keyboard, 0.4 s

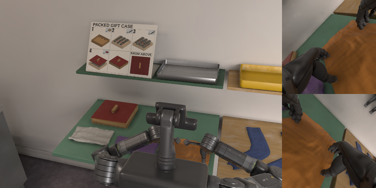R 281 1009 1049, 1 100 1, 23 -1 97, 75, tips 15 1 125, 21 92 126, 4 92 126, -12 92 122, -27 90 109. L 95 1008 1115, 0 100 2, -43 2 -90, 75, tips 15 -2 125, 21 -92 125, 4 -92 125, -13 -93 122, -27 -91 109. Base. Camera 1788, -2 50 86, 100 5 0

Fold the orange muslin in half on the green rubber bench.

R> a1 f4 w1 L> a1 f4 x1
